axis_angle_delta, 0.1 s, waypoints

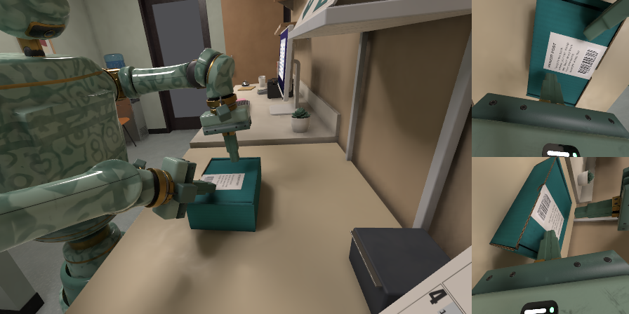R 489 -79 90, 45 76 -47, 24 40 88, 0. L 534 15 123, 11 1 -99, -99 -2 -11, 0. Base. Camera 650 -502 364, -19 89 -42, 98 17 -9

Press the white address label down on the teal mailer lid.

right position: 0.1 -0.1 -0.7; rotation: -0.11 -0.06 -0.99 0.3
left position: 0.2 -3.2 -2.9; rotation: -0.21 0.97 0.11 2.0
base: 0.0 0.0 0.0
